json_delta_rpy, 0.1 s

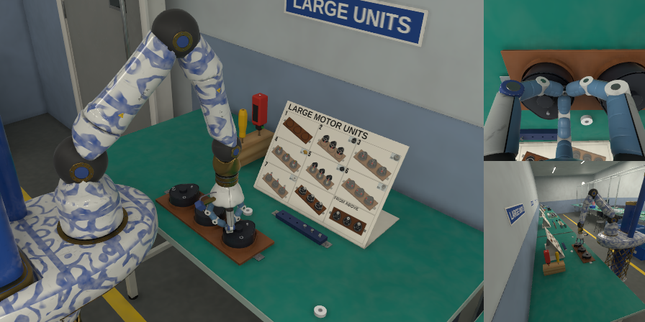R 384 -105 50, -1 0 -100, 51 86 0, 7, tips 0 -11 132, 10 6 133, -11 6 132. Base. Camera -292 -869 871, 59 62 -51, 73 -69 1

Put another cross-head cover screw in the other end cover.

{"arm": {"grip": 0.04}}
